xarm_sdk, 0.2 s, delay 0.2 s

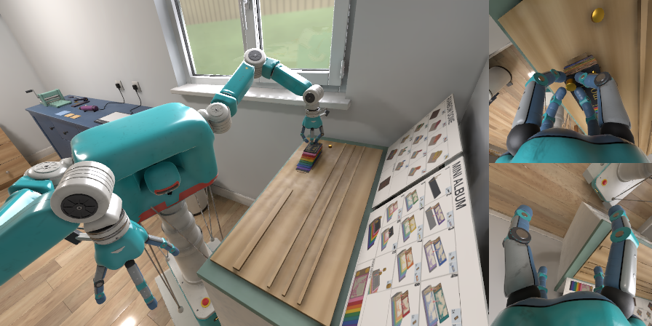R 456 -163 208, -1 -1 -100, 0 100 -1, 126, tips 0 -73 123, 72 0 123, 0 72 123, -72 0 123. L 209 652 66, 0 1 -100, 77 64 0, 23, tips 0 18 123, 18 0 123, 0 -19 124, -18 0 123. Base. Camera 814 -109 611, -70 44 -56, 60 79 -13
right.set_servo_cartesian([456.0, -162.6, 208.3, -179.5, -0.4, 180.0])
right.set_gripper_position(850)
right.move_thumb(0.0, -72.6, 123.2)
right.move_index(72.4, 0.0, 123.3)
right.move_middle(0.0, 72.4, 123.3)
right.move_ring(-72.4, 0.0, 123.3)
left.set_servo_cartesian([209.5, 651.8, 66.5, 179.9, -0.4, 129.7])
left.set_gripper_position(157)
left.move_thumb(0.0, 18.1, 123.0)
left.move_index(18.2, 0.0, 123.1)
left.move_middle(0.0, -18.6, 123.7)
left.move_ring(-18.1, 0.0, 123.1)
base.move(0.0, 0.0, 0.0)

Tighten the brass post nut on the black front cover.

right.set_servo_cartesian([456.1, -162.6, 208.2, -179.5, -0.4, 180.0])
left.set_servo_cartesian([209.3, 651.7, 69.9, 179.9, -0.4, 151.4])
left.move_thumb(0.0, 18.0, 123.0)
left.move_index(18.3, 0.0, 123.1)
left.move_middle(0.0, -18.7, 122.7)
left.move_ring(-18.8, 0.0, 123.2)
base.move(-0.1, 0.2, 0.0)
